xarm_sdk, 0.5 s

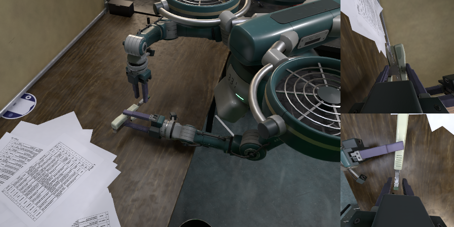R 361 -241 104, 0 -1 -100, 50 -87 1, 29. L 440 -189 76, 73 -68 4, -11 -6 99, 46. Camera 576 462 834, -28 -60 -75, -90 43 0
right.set_servo_cartesian([361.4, -241.3, 103.6, 179.7, 0.2, 30.0])
right.set_gripper_position(307)
left.set_servo_cartesian([440.1, -189.2, 76.5, 87.7, -6.9, 47.6])
left.set_gripper_position(488)

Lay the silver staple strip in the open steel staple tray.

right.set_servo_cartesian([362.5, -241.3, 120.8, 179.7, 0.2, 30.0])
left.set_servo_cartesian([440.2, -189.2, 76.8, 87.6, -6.9, 47.6])
left.set_gripper_position(388)
